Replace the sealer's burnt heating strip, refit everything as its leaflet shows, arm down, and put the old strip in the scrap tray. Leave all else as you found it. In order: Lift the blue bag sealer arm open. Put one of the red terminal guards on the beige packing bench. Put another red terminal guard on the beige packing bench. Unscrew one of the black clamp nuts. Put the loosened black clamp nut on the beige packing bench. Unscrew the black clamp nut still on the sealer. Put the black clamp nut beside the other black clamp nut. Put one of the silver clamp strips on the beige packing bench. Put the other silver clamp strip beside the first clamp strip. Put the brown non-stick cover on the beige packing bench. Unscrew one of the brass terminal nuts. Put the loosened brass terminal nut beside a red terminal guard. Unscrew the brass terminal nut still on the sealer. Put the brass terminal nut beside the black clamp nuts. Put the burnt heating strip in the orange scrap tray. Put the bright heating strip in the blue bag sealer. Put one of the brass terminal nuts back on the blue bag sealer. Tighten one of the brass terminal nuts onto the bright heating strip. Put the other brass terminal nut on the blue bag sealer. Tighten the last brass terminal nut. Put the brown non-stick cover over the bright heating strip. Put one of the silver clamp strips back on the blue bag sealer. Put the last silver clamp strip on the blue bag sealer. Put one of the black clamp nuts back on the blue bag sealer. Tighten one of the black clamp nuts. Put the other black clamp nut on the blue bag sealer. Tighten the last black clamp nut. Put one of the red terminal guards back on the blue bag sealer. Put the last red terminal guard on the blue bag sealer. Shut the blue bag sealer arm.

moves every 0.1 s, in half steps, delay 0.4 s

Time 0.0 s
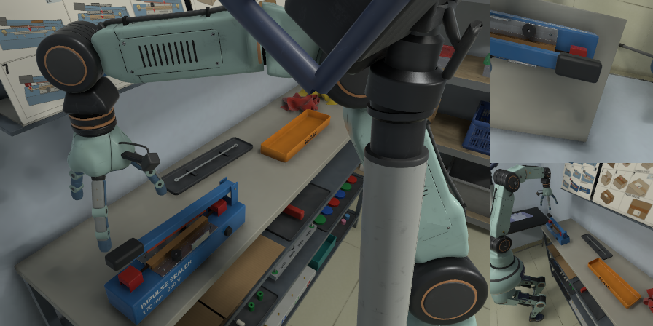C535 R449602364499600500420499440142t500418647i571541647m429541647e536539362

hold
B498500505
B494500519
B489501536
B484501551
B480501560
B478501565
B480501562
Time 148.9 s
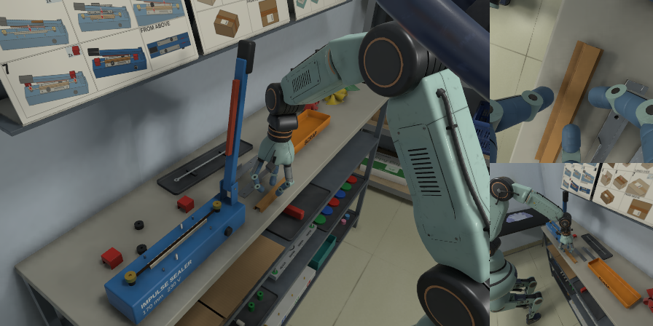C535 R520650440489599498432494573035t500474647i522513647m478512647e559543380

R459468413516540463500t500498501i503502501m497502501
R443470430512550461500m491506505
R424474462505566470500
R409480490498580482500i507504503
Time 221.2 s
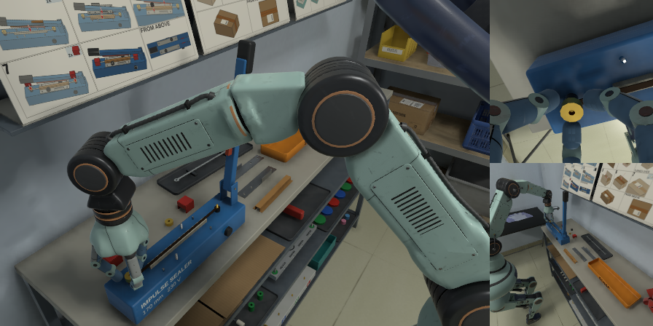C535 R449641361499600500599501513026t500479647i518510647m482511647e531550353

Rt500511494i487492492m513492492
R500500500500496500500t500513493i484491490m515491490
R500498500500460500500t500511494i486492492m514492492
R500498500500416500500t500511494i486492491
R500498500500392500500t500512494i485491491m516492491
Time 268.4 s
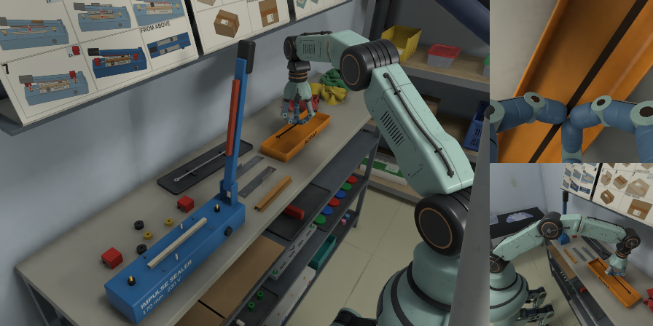C535 R546649527505599490419510558003t500487634i506504632m494504632e571572453

hold
hold
hold
R498516498500498500500
R496532496
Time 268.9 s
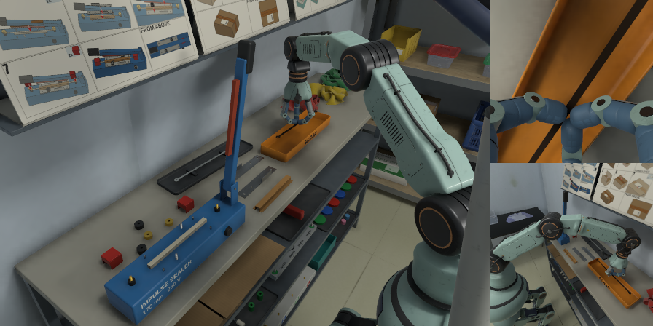C535 R546649528505599490419510558003t500487634i506504632m494504632e571573454

R496536498500498500500
R498532498
R500530500
R502528500
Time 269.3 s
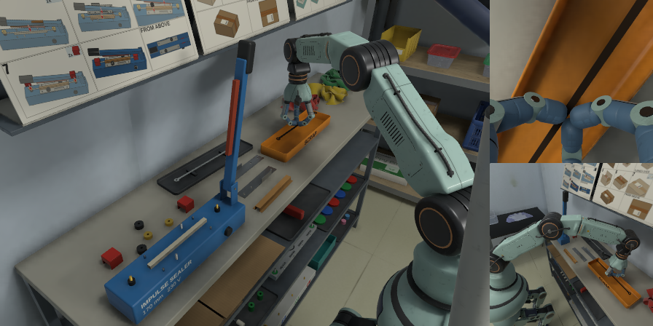C535 R546651527506599490419510557003t500487634i506504632m494504632e571573454

R500516500
R500504500
hold
hold
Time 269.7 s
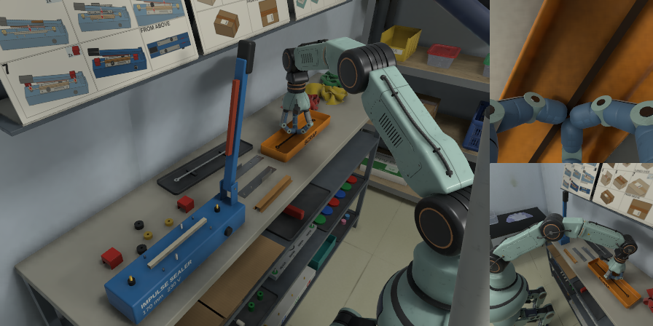C535 R546659527506599490418511557003t500487634i506504632m494504632e570575454

Rt500504497i497497497m502498498
Rt500502498i501500499m499500499
Rt500499499i505502500m495503501
Rt500498499i507503501m493503501
Ri506503501m494503501
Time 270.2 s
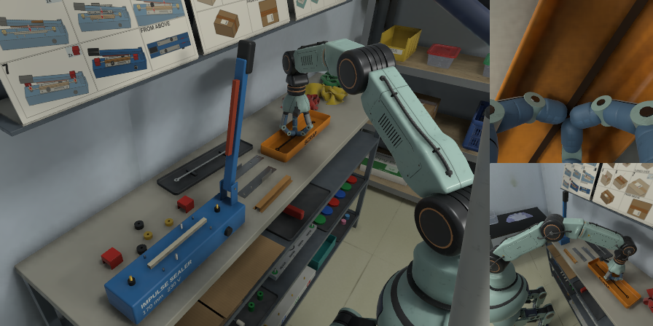C535 R546660527506599490418510557003t500487634i506504632m494504632e570575455

hold
hold
hold
hold
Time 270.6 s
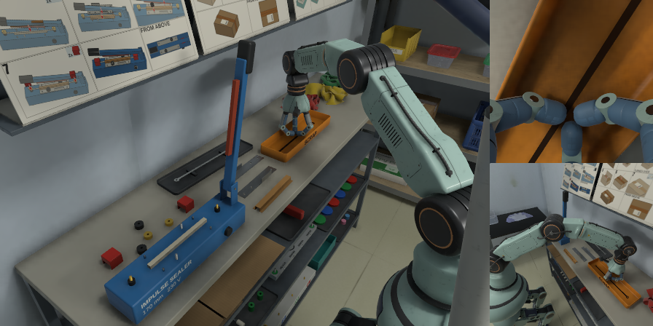C535 R546660527506599490418510557010t500486633i511506632m489507632e570575455

hold
R500480500
R498458500
R494448497
R485450490502500502500
R457462473506502505500
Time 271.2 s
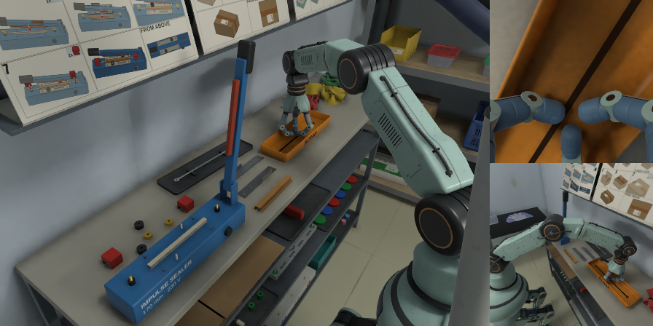C535 R546660527506599490418510557015t500485632i513508633m486508633e570575455

R428476456509502509500
R415490447509502511500
R411498444509504513500
R411504446511504513500
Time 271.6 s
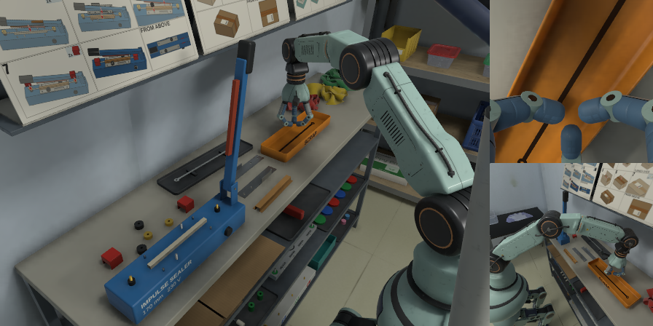C535 R543649526504600491418508557015t500485632i513508633m486508633e571571452

R411504446511502513500
R409502446511502513500
R411504446511504513500
R411504444511504513500
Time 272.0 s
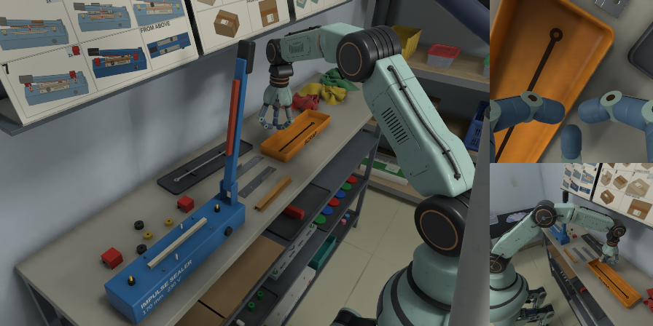C535 R524647514496600499420497559015t500485632i513508633m486508633e566563443

R411504444509502513500
R411504444509502513500
R411506446509504511500
R413510448504504502500
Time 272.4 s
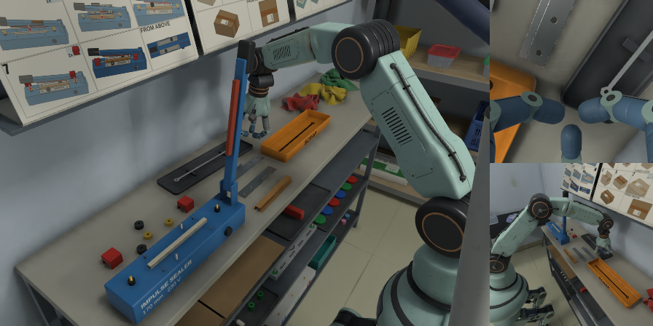C535 R504648503487599507422485561015t500485632i513508633m486508633e561558434

R418516455497502492500
R437524469486502478500
R460526484479500470500
R482518496484500478500
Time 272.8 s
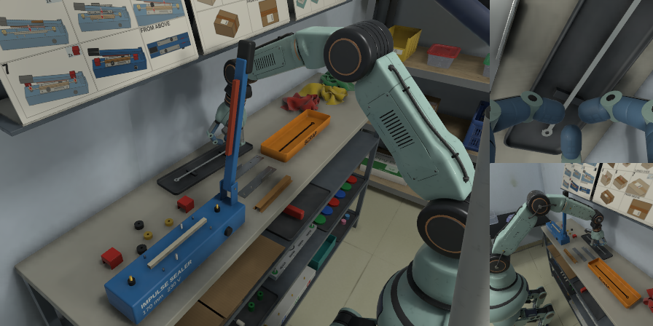C535 R484649491480597514425475561015t500485632i513508633m486508633e556556427

hold
hold
hold
R504516500496502498500
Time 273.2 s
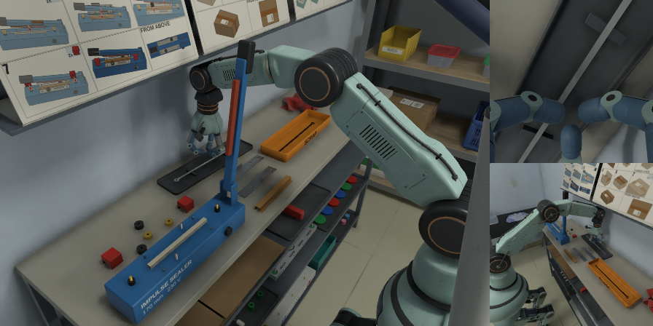C535 R473654485496600504423495563015t500485632i513508633m486508633e543571429

R506532499494502495500
R504532500496502496500
R502524500
R502512500
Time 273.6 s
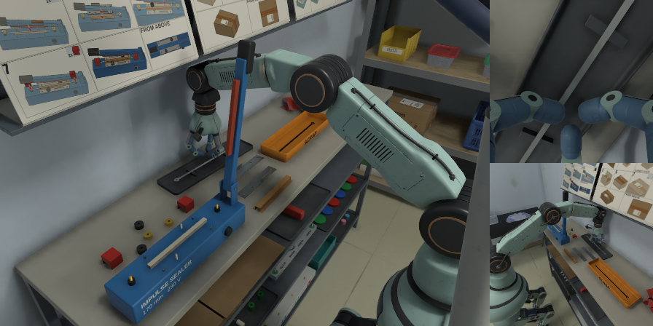C535 R473654485498600502423497564015t500485632i513508633m486508633e541575430

hold
R500500500
hold
Rt500505500i495497500m504498500
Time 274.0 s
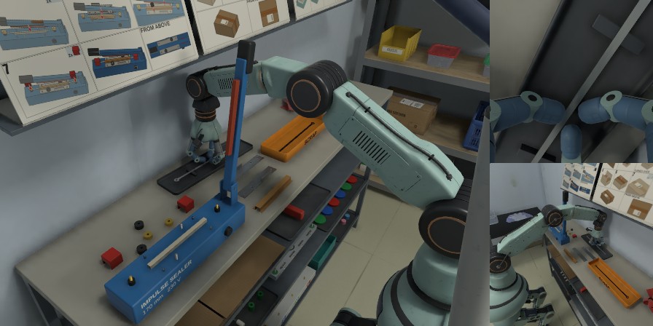C535 R474660485500600500424500565015t500485632i513508633m486508633e539578432

hold
Rt500505500m504498500
Ri495497499m504497500
Rt500499500i495497499m504497500
Ri495496500m505497500
Rm505497499
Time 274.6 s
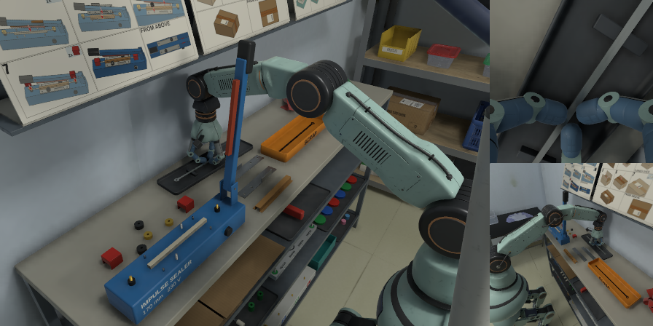C535 R474661485500600500424500565009t500488633i510506633m489507633e539578432

Rt500503499i498498498m502499498
Rt500505497i496498495m504498495
Ri496498495
Rt500505497
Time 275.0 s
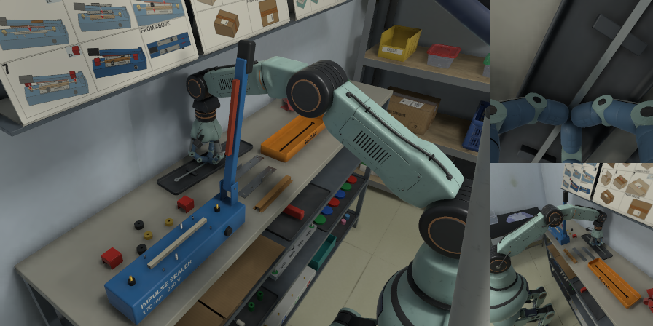C535 R474660485500600500424500565003t500488633i506504633m492505633e540578432

R500496500
R500488500
R500482500
R500480500
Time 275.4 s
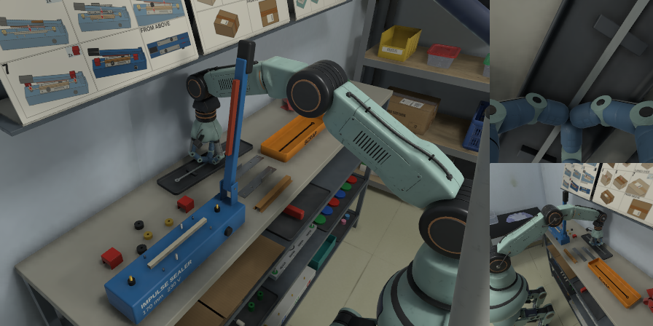C535 R474660485500600500424500565003t500489633i506504633m492505633e540578432

R500486500
hold
hold
hold
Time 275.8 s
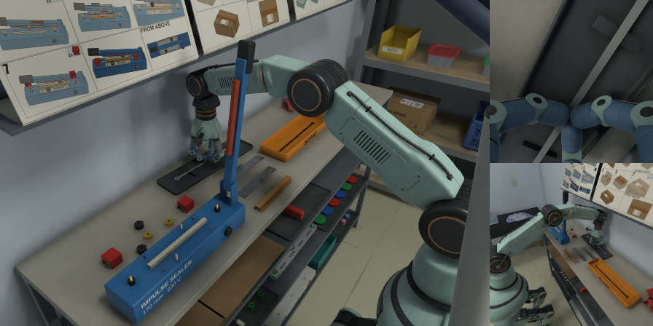C535 R474658485500600500424500565002t500489633i506504632m492505632e540578432

R517494488
R539486474500498500500
R561476458
R574472448500498500500
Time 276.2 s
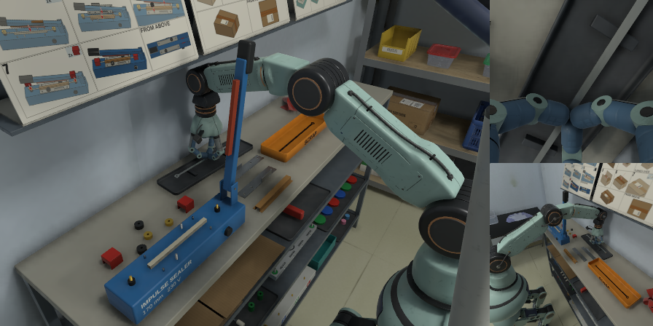C535 R474657485500600500424500565002t500489633i506504632m492505632e540577432

R578470444500498500500
R581470442500498500500
R583470442
R582470444498498498500
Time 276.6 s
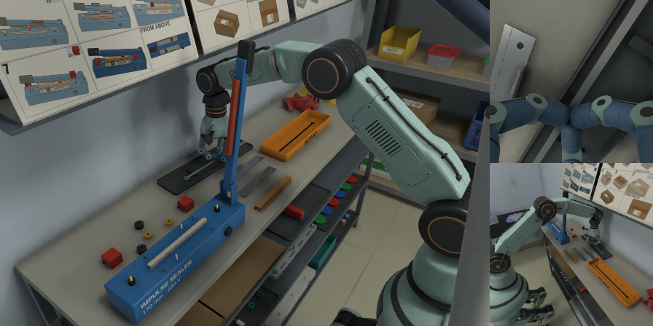C535 R484653478500600500423500564002t500489632i506504632m492505632e546566427

R580470444498496498500
R583470442
R582470444500498500500
R580468444
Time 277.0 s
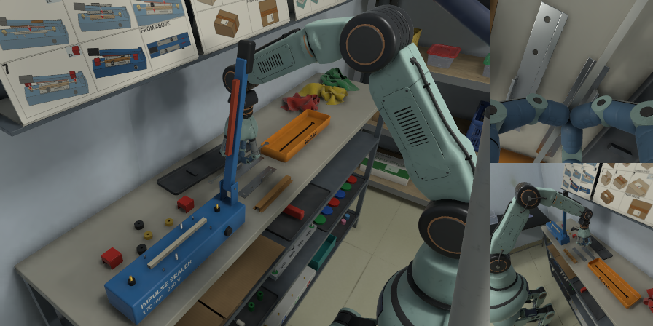C535 R501647465499600501422498563002t500489632i506504632m492505632e560548416

R578470444498498498500
R574472448498498498500
R559478460498498498500
R541484472
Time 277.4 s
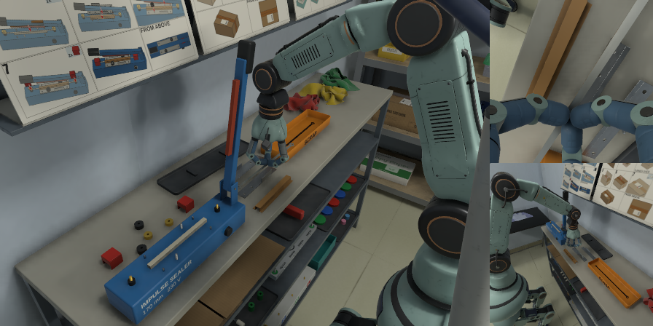C535 R519641453498600502421498561002t500489632i506504632m492505632e575536405

R520492486
hold
hold
hold
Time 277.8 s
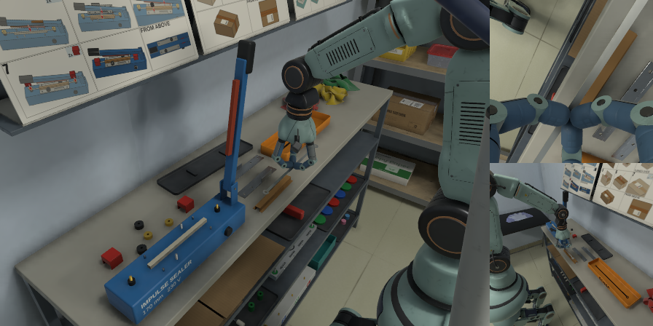C535 R534636443498600501420498560002t500489632i506504632m492505632e589530393

hold
B499503500
B497509500
B496516500
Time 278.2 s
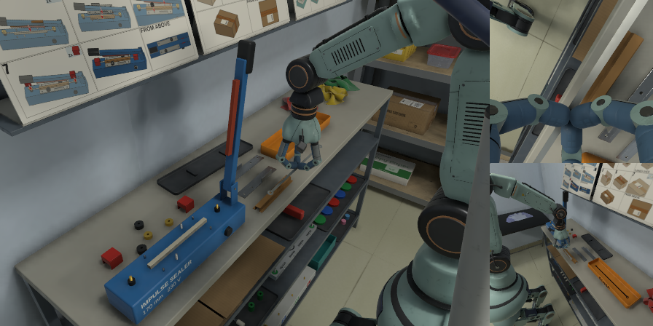C535 R535635442499600501420499560001t500490632i506504632m493505632e591529391

B494521500
B493525500
B492529500
B491533500
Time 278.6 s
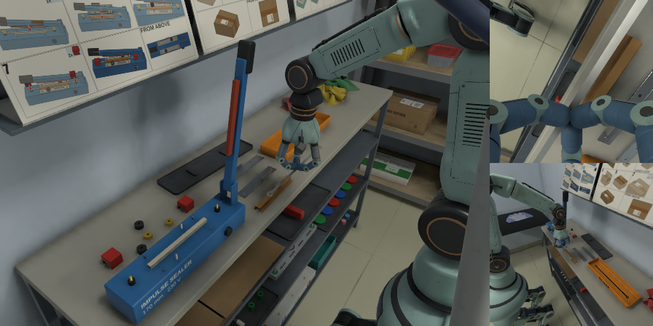C535 R534635439499600500420499560001t500490632i506504632m493505632e590529389

B490535500
B490535500
B491534500
B491533500
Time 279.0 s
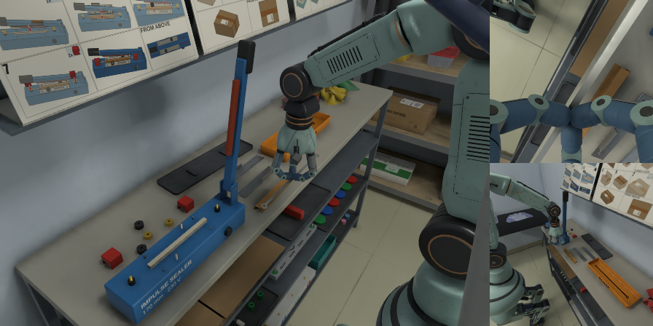C535 R530635428499600500420499560001t500490632i506504632m493504632e587529379

B492530500
B493526500
R502500502 B494521500
B495516500
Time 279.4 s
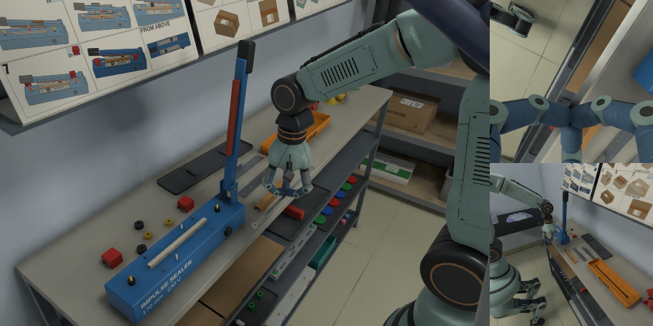C535 R525635413499600501420499560001t500491632i506504632m493504632e582529364

B497510500
hold
hold
hold
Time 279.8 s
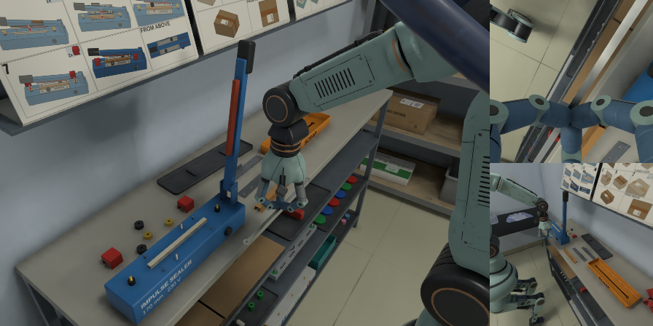C535 R521635402499600501420499560001t500491632i506504632m493504632e578529352

hold
hold
hold
hold
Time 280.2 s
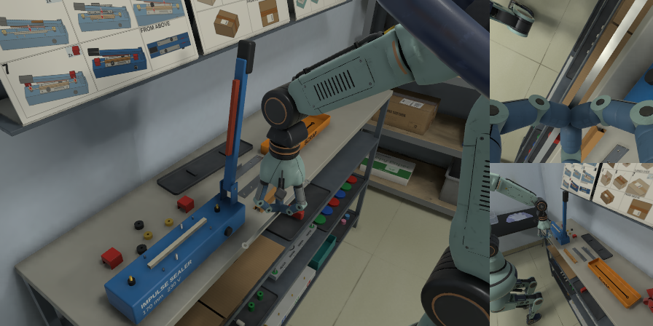C535 R521635401499600501420499560000t500491631i506503632m492504632e577529350

R478496496
R453492489
R431488483t500504501i497499501m504498501
R414484481
R406484478
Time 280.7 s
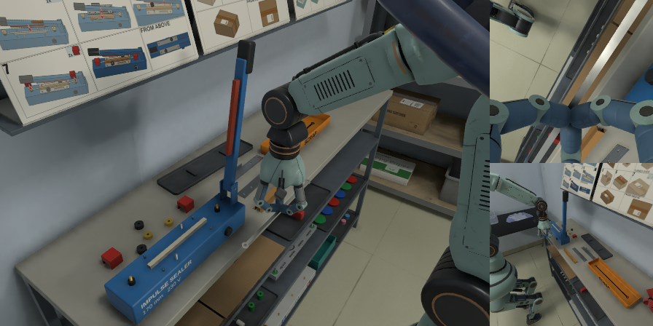C535 R521635401499600501420499560000t500491631i506503632m492504632e577529350

R402484477t500502498i496498497m503498497
R402484477t500505496i493496494m507496494
R404484476
R404492476i493496495
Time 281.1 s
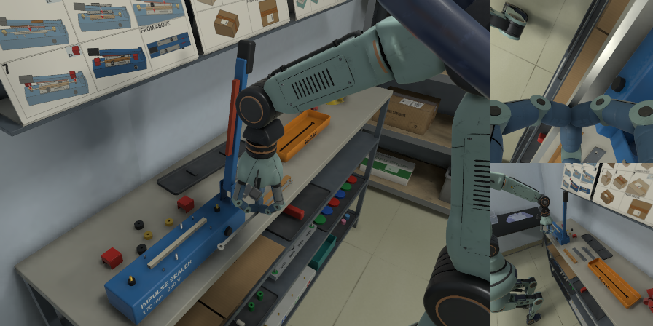C535 R507632397500600501420499560000t500492633i506504634m493504634e571531354

R406506478
R420534481
R441556488
R469558493
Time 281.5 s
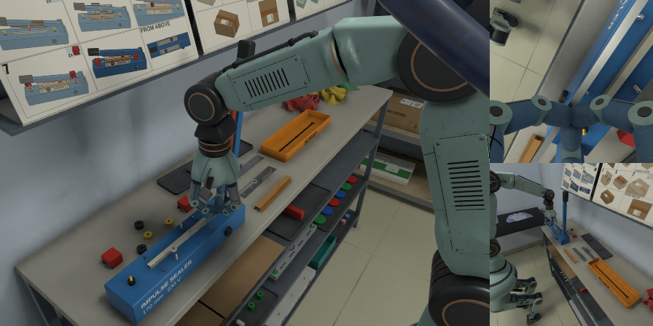C535 R486629392500600501420499560000t500492633i506503634m493504634e559535358

R488548497
R500526500
R502508500
hold
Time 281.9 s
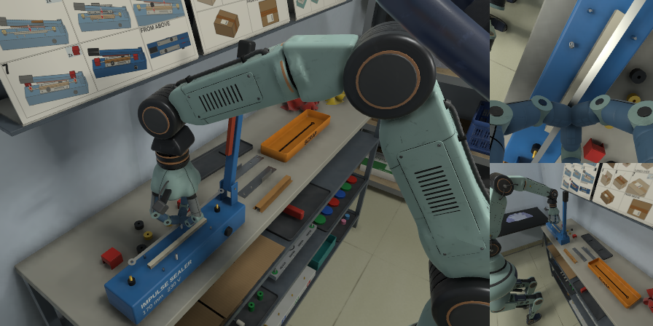C535 R468635388500600500420500560000t500493633i506503634m493504634e545542361

R500500500
hold
R502502504
R501506506502498502500
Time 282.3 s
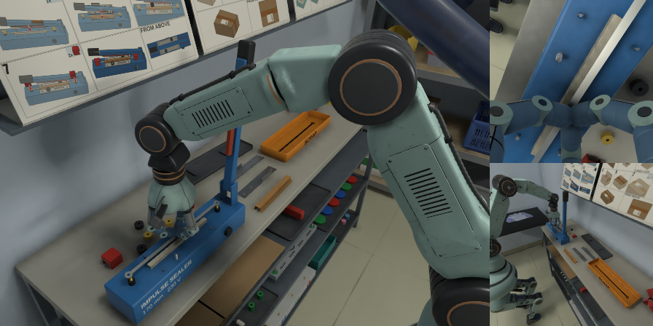C535 R467641388499600500420499560000t500493633i506503634m493504634e542544362

R502508504
R500508500500500500500
R500508500
R500508500
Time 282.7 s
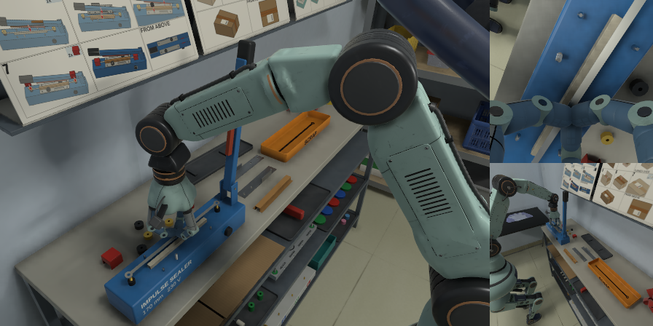C535 R467641388499600500420499560000t500493633i506503634m493504634e542544362

R500510500
R500510500
R500506500
hold
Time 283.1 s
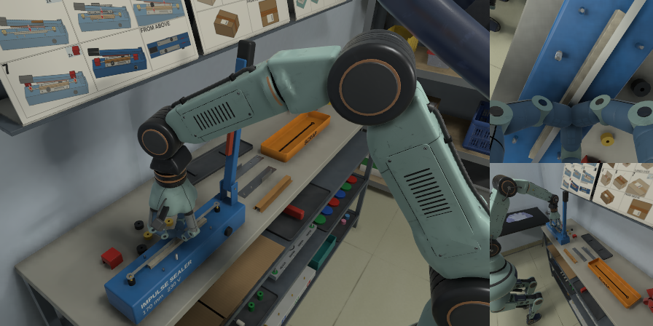C535 R467643389498600501420498559000t500493633i506503634m493504634e542544362

hold
R500486500
R500472500
R500478500498500502500
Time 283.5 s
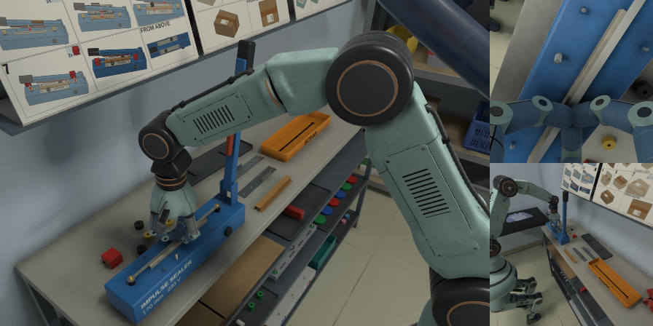C535 R467645389498600501420498559000t500493632i506504634m494504634e542545362

R500494500496500504500
hold
R500500500
hold
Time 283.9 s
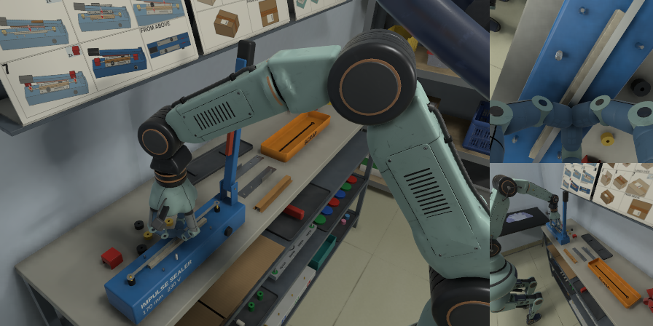C535 R467642389498600501420498559000t500493632i506504634m494504634e543544362

hold
R500504500498500500500
R502508500
R502508500
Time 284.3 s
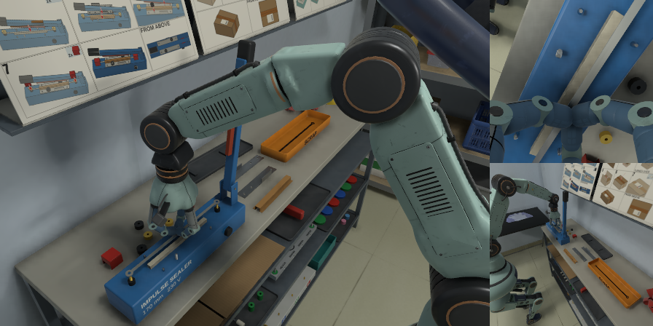C535 R467641389497600499420498560000t500493632i506504634m494504634e543544362

R500508500
R500508500
R500508500
R500508500
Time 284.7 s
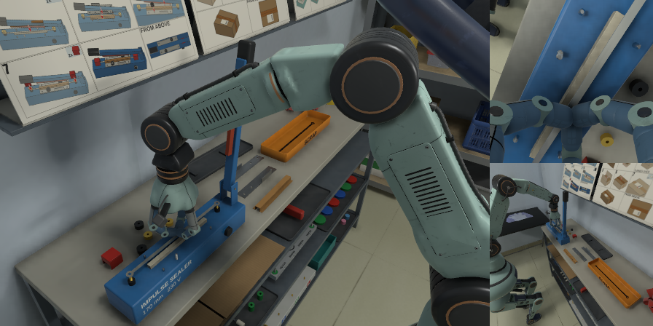C535 R467642389497600498420499560000t500493632i506504634m494504634e543544362

R500510500
hold
hold
hold
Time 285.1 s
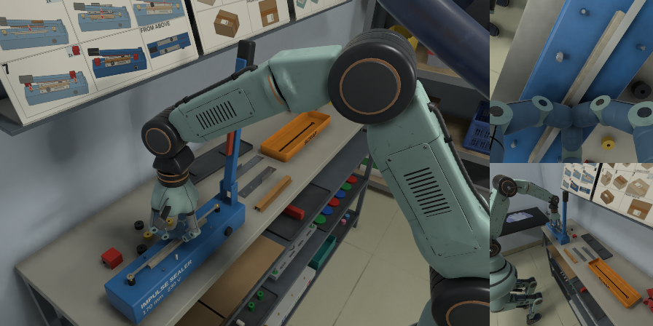C535 R467644389497600498420499560000t500493632i506504634m494504634e543544362

Rt500503499i494496496m505496496
Rt500498499i500499497m501499497
Rt500493500i505502498m495502498
Rt500492501i507504499m493503499
Rt500492502m493504500
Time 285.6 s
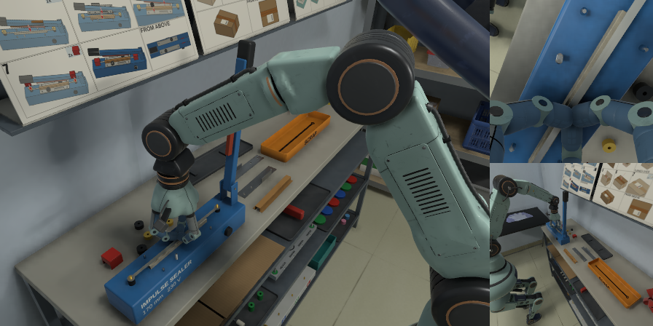C535 R467645389497600498420499560000t500493632i506504634m494504634e542545363

Rt500496501
Rt500499500i502501500m499501500
hold
hold
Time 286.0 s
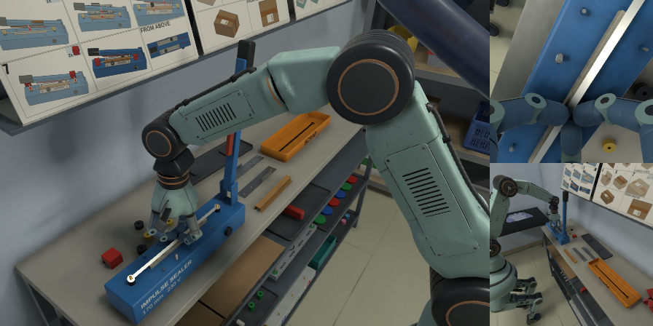C535 R467645389497600498420499560009t500487632i510506632m489506632e542545363

hold
R500494500
R500486500
R500476500
R500470500
R500468500
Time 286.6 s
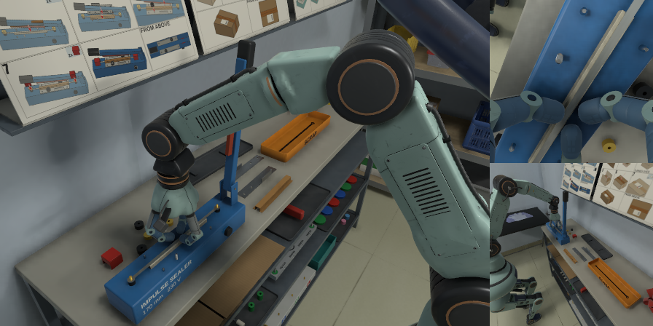C535 R467645389497600498420499560015t500485633i513508633m487508632e542545363

R500474500
R498484500
hold
R500500500
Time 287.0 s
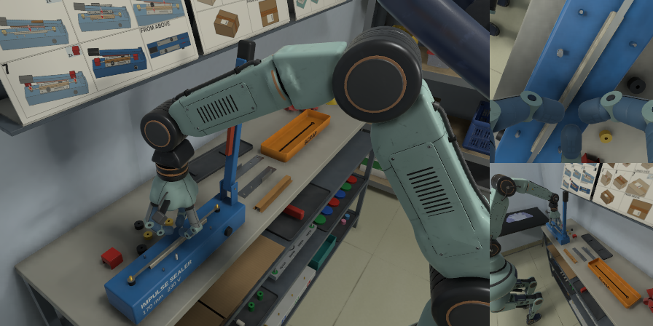C535 R467639389497600498420498560015t500485633i513508633m487508632e544544362

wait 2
Rt500492506i507504506m493504506
Rt500472516i525514516m476514516
Rt500449516i544525516m456525516
Rt500448508i546526509m454526509
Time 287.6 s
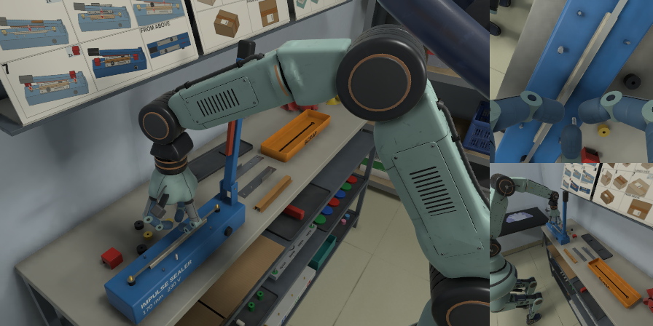C535 R467636389497600498420499560015t500485633i513508633m487508632e545543362

Rt500459499i537521499m462522499
hold
hold
Rt500497499m497502499
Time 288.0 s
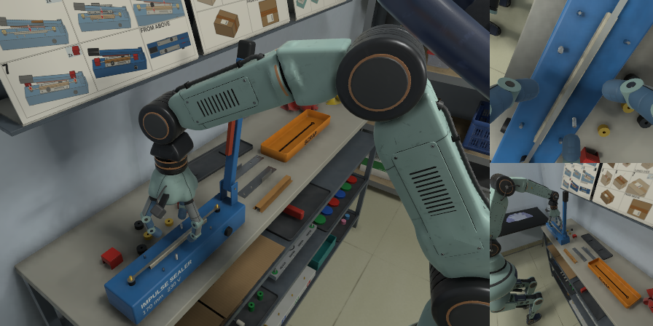C535 R467637389497600498420499560084t500449650i543525650m458524650e545543362

hold
Rt500502500i498499500m502499500
R496500504500490500500t500514500i489494500m511494500
R491500507500480500500t500513500
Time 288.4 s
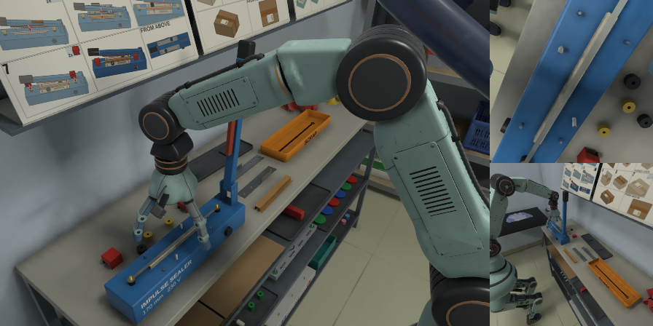C535 R467637389497600498420499560142t500419647i570540647m429541647e545543362

R487500511500470500500t500510500i490495500m510494500
R482500514502462500500t500506500i491495500m509494500
R480500514502460500500t500505500i490494500m510494500
R480500514502458500500t500505500i491494500m510494500
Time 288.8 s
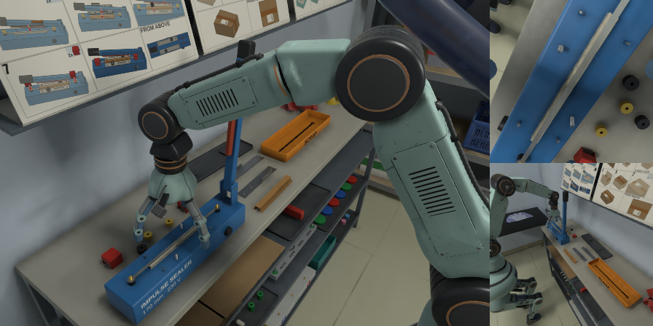C535 R467636389497600498417499555132t500426647i564537647m435537647e544543362

R480500516500458500500t500506500i491494500m510495500
R482498516500458500500t500507500i490494500m510494500
R480500516502458500500t500508500i490495500m510494500
R480500514502458500500t500508500i490494500m510494500
